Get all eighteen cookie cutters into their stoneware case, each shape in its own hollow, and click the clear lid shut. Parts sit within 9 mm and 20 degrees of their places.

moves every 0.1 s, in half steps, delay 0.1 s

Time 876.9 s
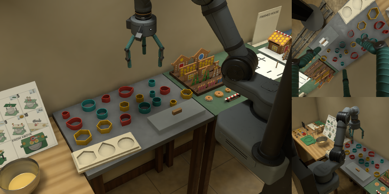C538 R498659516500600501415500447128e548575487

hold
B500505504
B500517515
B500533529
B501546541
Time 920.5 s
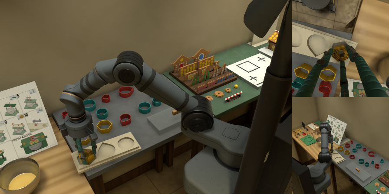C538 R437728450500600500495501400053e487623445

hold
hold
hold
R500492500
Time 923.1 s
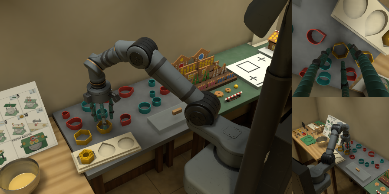C538 R450724498500600500522500402068e497625473

hold
R498504502500502500500
R496510501500504500500
R498514502
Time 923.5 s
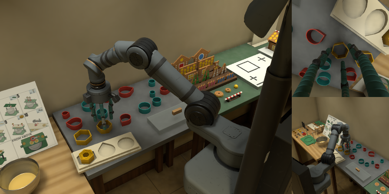C538 R449725498500600500521500402068e497625473

R500516502
R500518502
R500520500
R500518500
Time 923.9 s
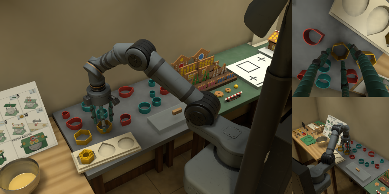C538 R449729498500600500520500402068e495628474

R500512500500500502490
hold
R500500500500500500500
hold
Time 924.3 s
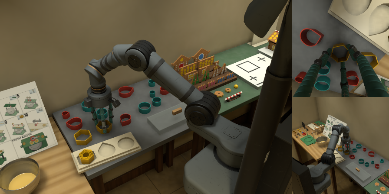C538 R449731498500600500520500402061e495628475

R500498500
R500488500
R500474500
R500460500
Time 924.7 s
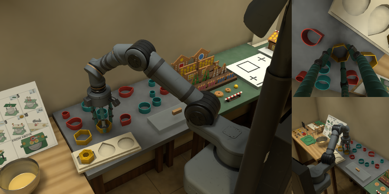C538 R449729498500600500520500402061e496628474

R499452494
R492456470500504500500
R485466437500510500500
R477476409500514498500
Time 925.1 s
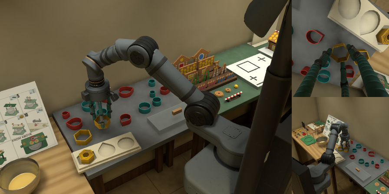C538 R448720494499600500518500402061e498623472

R473482392498516498500
R470490387498516498500
R472496387500516500500
R473500390500516500500
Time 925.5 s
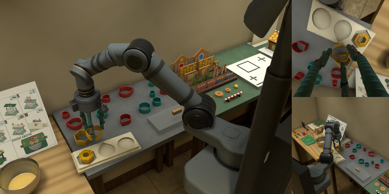C538 R442716471500600500506500400061e495619459

R474504398498514500500
R480512424498510500500
R488518452500508500500
R495512478
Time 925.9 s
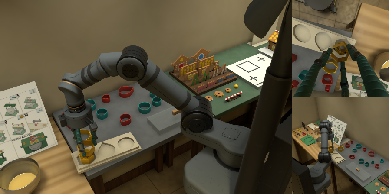C538 R437719451501600500496500400061e490619445

hold
hold
hold
hold
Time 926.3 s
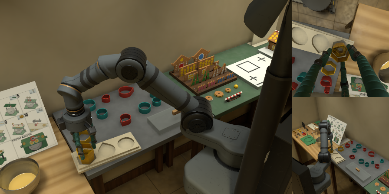C538 R437719450500600500495500400061e489619444

hold
R500500502
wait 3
R502506502500502500500
R503510505500504500500
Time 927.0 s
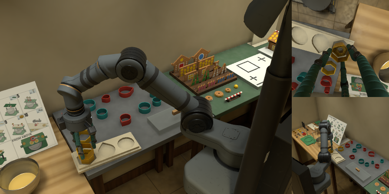C538 R437719450500600500495500400061e489620445

R501514504
R500516500
R500522500
R500526500
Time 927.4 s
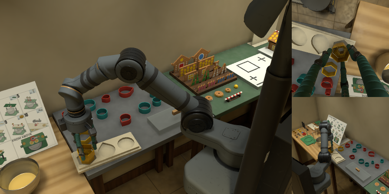C538 R437722450500600500494500400061e488621445

R500524500
R500518500
R500512500
R500508500500500500510
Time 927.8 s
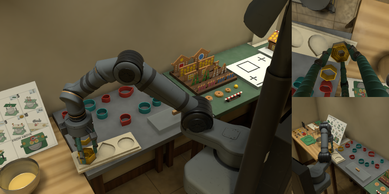C538 R437727451500600500494500400061e487623445

R500504500500500500508
hold
hold
hold
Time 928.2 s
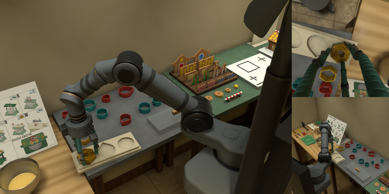C538 R437728451500600500494500400069e487623446

R500492500
R500482500
R500474500
R500470502500500500503
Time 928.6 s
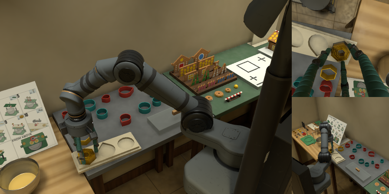C538 R437725451500600500494500400069e487622445

R493472521
R484474546500502500506
R475486574
R469496594
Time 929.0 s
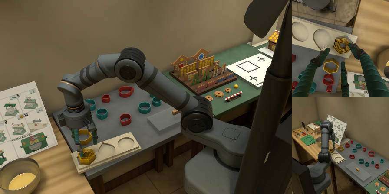C538 R435719457500600500493500400075e488621448

R467508601500502500500
R469516594
R477524569500502502500
R485524542502502502503
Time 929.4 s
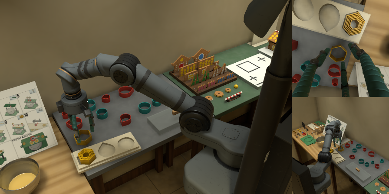C538 R429721477501600499492499400075e483632459

R492514519
hold
hold
hold
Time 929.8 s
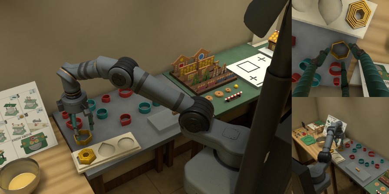C538 R427724481500600500491500400075e481638462

hold
hold
hold
R500502500500498500500
R502504500500496500500
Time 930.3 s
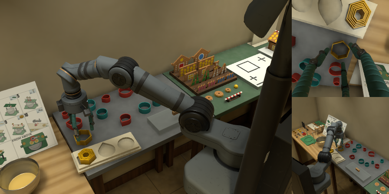C538 R427724481500600500491500400078e481637462

R502508500500494500500
R502508500500494500500
R502512500500496500500
R500514500
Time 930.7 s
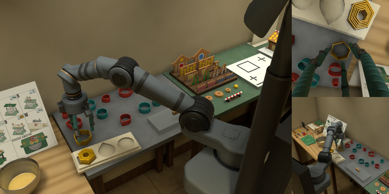C538 R427726481500600500495500400078e481638462

R500518500
R500520500
R500518502
R500512502
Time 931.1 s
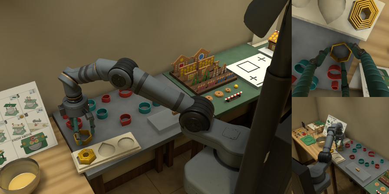C538 R427730481500600500495500400078e481639462

R500506500
hold
hold
R500500500500500500488
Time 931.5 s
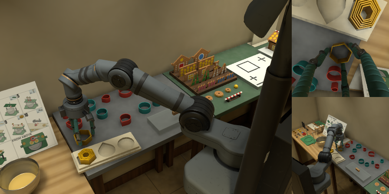C538 R427731481500600500495500400078e481640462

hold
hold
hold
R500498500
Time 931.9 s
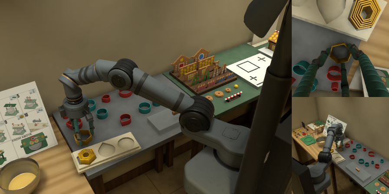C538 R427731481500600500495500400069e481640462

R500488500
R500474502
R500460500
R501452494
